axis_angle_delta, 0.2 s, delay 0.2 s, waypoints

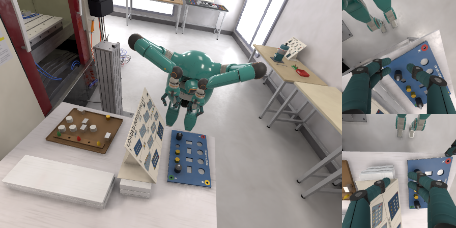R 383 -93 249, 0 0 -100, -11 99 0, 37, tips 0 -27 145, 12 26 146, -12 27 146. L 325 75 187, 0 0 -100, 45 89 -1, 33, tips 0 25 145, 12 -25 147, -12 -25 147. Base. Camera 1267 -4 969, -74 -6 -67, -21 96 15

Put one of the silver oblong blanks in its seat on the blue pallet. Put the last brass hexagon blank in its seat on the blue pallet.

right position: -3.9 -2.7 2.5; rotation: -0.08 0.05 1.00 1.1; gripper: 3.6; thumb: 0.0 0.1 0.0; index: 0.0 -0.1 0.0; middle: 0.0 -0.1 0.0
left position: -2.9 -1.8 0.7; rotation: 0.20 0.57 -0.80 1.0; gripper: 3.3; thumb: 0.0 -0.1 0.0; index: 0.0 0.0 0.0; middle: 0.0 0.0 0.0
base: 0.0 0.1 0.0
